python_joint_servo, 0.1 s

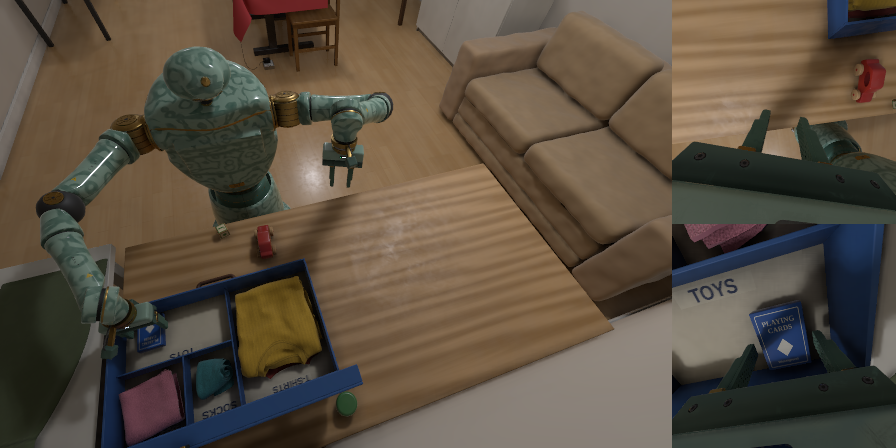R joints 117 34 -106 60 -109 99 -6, 690 -297 799, 1 0 -100, 0 -100 0, 78. L joints 126 70 -74 116 156 -135 81, 479 324 980, 15 -8 -99, -34 -94 2, 38. Torso joints 135. Base. Camera 1040 103 1677, -51 20 -84, 31 95 4
right.servo_j([2.045, 0.585, -1.849, 1.046, -1.908, 1.730, -0.102])
right.gripper.move(0.078)
left.servo_j([2.195, 1.221, -1.284, 2.032, 2.726, -2.349, 1.408])
left.gripper.move(0.038)
torso.move(0.135)
base.move(0.000, 0.000, 0.000)

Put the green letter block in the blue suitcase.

right.servo_j([2.069, 0.584, -1.854, 1.045, -1.906, 1.756, -0.114])
